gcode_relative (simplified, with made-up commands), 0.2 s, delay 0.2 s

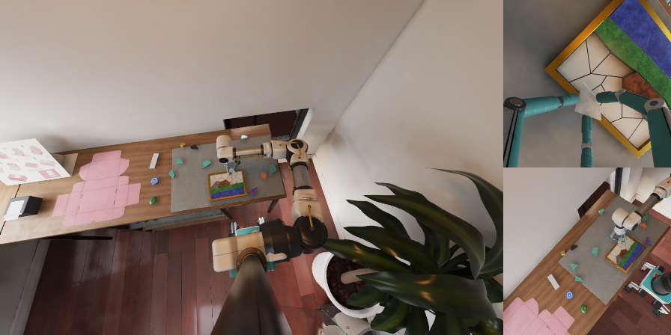R 494 50 925, -9 0 -100, -27 96 2, 27, tips 0 -19 199, 18 10 199, -17 10 199. Base. Camera 38 -16 1970, 40 -7 -92, -17 -99 0

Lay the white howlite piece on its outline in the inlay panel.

G91 G1 X-5.8 Y15.0 Z-8.7 A0.5 B0.6 C3.3 S12.2
